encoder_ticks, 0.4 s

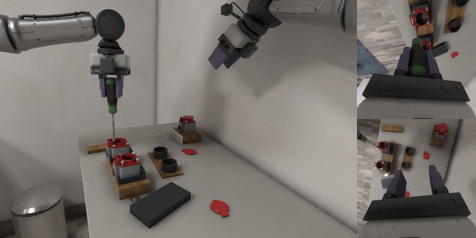R joints -19 37 -16 132 50 -62 -34, 294 -175 346, 29 60 -74, 91 -42 1, 50. L joints -13 24 -48 125 8 -100 75, 170 102 249, -5 -1 -100, 36 -93 0, 29. Torso joints 691. Base. Camera -353 -271 372, 91 30 -30, 33 -94 4
1829,2473,1868,3549,2613,1338,1662,50,1898,2317,1498,3476,2136,911,2898,29,691,0,0,2048

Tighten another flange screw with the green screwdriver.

1829,2474,1868,3549,2614,1338,1661,50,2072,2407,1285,3469,2218,936,2455,0,691,0,0,2048
